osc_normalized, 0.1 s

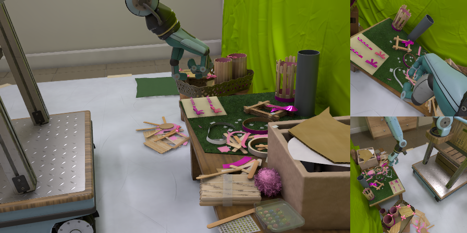R 646 -189 133, -3 0 -100, 100 2 -3, 9, tips 17 29 106, 18 64 108, 6 44 74, -10 40 66, -22 39 60. Camera 429 -1150 458, 16 91 -39, 98 -20 -5

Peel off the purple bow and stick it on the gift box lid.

[0.011, 0.096, -0.046, 0.000, 0.000, 0.000, 0.84, -0.001, -0.022, 0.011, -0.006, 0.046, 0.018, 0.006, 0.000, 0.017, 0.000, 0.000, 0.019, 0.006, 0.000, 0.013]
